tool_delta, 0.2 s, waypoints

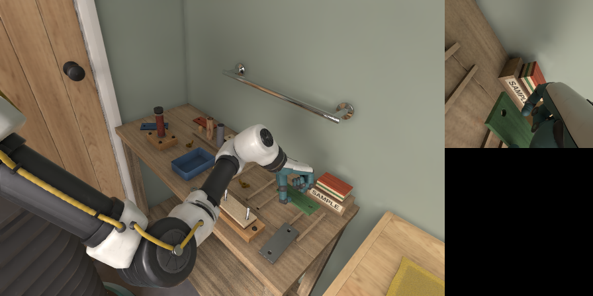R 222 504 472, 30 87 -38, 81 -2 59, 27, tips 17 19 107, 17 75 108, 6 45 63, -10 43 57, -22 41 52. Base. Camera 572, 2 59 81, 100 -4 0

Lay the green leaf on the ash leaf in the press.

R518468465498499497485t501517495i502484494m500500500r500500500l500500500 B500500500
